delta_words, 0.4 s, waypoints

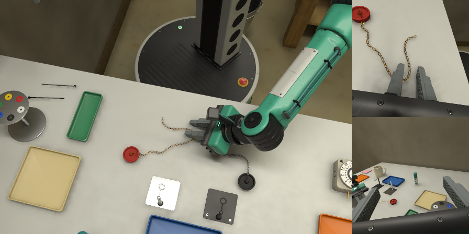R -364 563 520, 36 7 -93, -93 -5 -36, 110. L 27 836 349, -69 66 30, 40 0 92, 22. Camera 1652, -2 91 42, 100 2 0

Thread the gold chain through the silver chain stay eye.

R right 0 tipaway 0 L left 1 up 2 near 1 tipaway 0 close 22
